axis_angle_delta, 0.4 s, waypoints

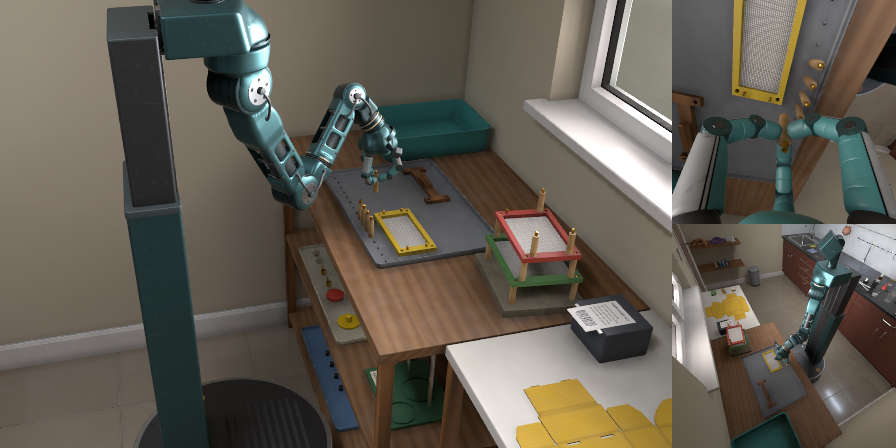R 438 203 120, 0 0 -100, -97 26 0, 8, tips 0 -11 136, 11 7 135, -11 6 136. Base. Camera -92 -1473 1056, 21 83 -52, 97 -24 0

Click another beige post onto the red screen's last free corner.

position: 9.5 -11.0 4.0; rotation: 0.00 0.00 -1.00 9.7; gripper: 0.6; thumb: 0.0 1.8 -1.5; index: -2.3 -1.4 -2.4; middle: 2.4 -1.4 -2.4
base: 0.0 0.0 0.0
